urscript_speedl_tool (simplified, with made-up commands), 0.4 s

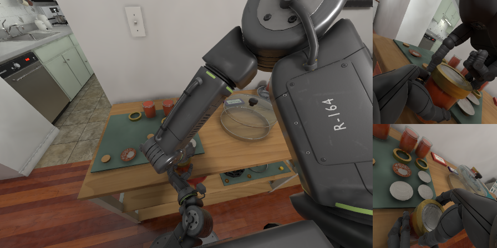R -18 422 243, 0 100 0, 50 0 87, 68, tips 12 0 105, 20 81 105, 5 81 105, -9 34 52, -18 34 47. L -18 472 243, 25 29 92, 97 0 -26, 65, tips 13 -2 104, 17 -82 106, 3 -78 106, -11 -78 103, -23 -77 91. Base. Head -11 45. Camera 1281, 0 71 71, 100 0 0

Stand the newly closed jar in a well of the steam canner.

right: speedl(in_tool([0.004, 0.001, 0.002, 0.00, 0.00, 0.81]), a=5)
right: rq_move(88)
right: set_thumb([0.000, 0.000, 0.000])
right: set_index([0.000, 0.000, 0.000])
right: set_middle([0.000, 0.000, 0.000])
right: set_ring([0.000, 0.000, -0.007])
right: set_little([-0.002, -0.001, -0.007])
left: speedl(in_tool([0.000, 0.000, 0.000, 0.00, 0.00, 0.00]), a=5)
left: rq_move(96)
left: set_thumb([0.000, 0.000, 0.000])
left: set_index([0.000, 0.000, 0.000])
left: set_middle([0.000, 0.000, 0.000])
left: set_ring([0.000, 0.000, 0.000])
left: set_little([0.000, 0.000, 0.000])
set_base([0.000, 0.000, 0.000])
set_head([0.00, 0.00])
